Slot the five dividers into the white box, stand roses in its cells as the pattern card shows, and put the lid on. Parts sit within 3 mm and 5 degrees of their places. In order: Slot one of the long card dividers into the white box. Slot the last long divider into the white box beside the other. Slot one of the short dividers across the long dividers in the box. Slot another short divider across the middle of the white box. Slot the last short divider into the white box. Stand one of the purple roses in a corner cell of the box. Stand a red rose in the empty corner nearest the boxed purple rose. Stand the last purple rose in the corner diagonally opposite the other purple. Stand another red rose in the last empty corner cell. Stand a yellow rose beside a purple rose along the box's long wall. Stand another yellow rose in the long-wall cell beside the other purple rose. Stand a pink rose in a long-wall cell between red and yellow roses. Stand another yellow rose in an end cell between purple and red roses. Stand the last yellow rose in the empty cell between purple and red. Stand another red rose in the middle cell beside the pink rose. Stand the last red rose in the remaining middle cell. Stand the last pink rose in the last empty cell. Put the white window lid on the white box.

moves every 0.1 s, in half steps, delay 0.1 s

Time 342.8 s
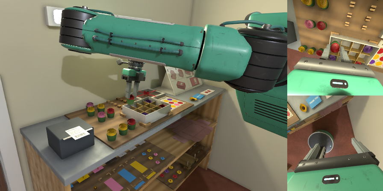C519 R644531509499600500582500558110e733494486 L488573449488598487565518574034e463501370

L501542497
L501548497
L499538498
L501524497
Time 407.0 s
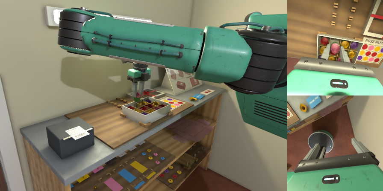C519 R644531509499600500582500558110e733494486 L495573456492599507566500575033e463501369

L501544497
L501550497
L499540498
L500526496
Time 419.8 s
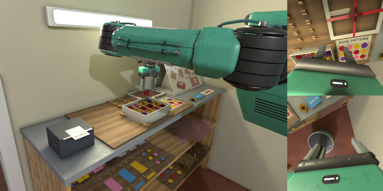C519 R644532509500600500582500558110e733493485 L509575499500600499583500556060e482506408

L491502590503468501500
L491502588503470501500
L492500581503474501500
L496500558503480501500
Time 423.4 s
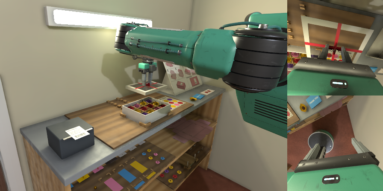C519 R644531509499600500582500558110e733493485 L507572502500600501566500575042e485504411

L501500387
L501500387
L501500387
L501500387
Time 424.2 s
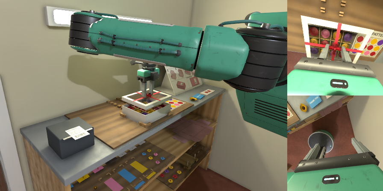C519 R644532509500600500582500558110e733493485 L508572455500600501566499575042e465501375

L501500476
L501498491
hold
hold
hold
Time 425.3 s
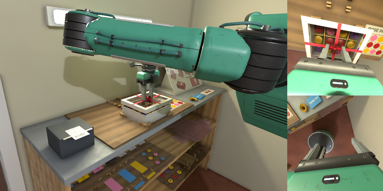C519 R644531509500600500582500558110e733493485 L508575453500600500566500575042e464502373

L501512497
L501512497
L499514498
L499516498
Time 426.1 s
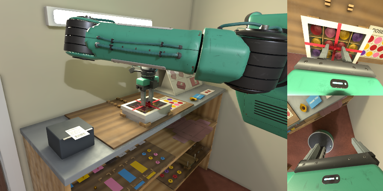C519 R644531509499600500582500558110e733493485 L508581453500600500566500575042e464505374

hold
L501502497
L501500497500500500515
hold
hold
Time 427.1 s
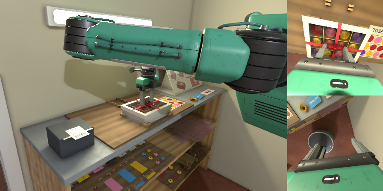C519 R644531509500600500582500558110e733493485 L508578453500600500566500575057e464504373

L499428498
L501420497e502462495
L501424497e503464497
L499442498e504472500
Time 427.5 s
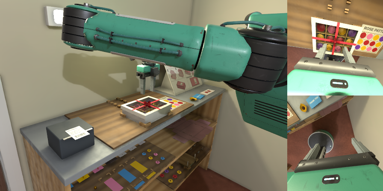C519 R644531509499600500582500558110e733493485 L508562453500600500566500575057e464496372

L499464498
L499484498
hold
hold
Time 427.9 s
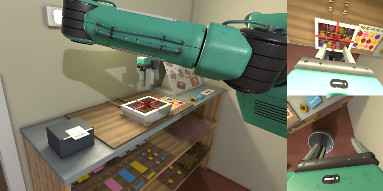C519 R644531509500600500582500558110e733493485 L507557453500600500566500575057e464494371

hold
hold
hold
hold
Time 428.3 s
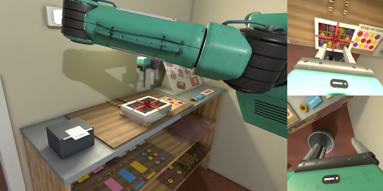C519 R644531509500600500582500558110e733493485 L507557453500600500566500575057e464494371

hold
L501498497
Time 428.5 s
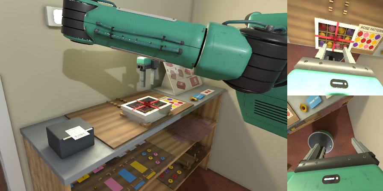C519 R644531509500600500582500558110e733493485 L507557453500600500566500575057e464494371

done
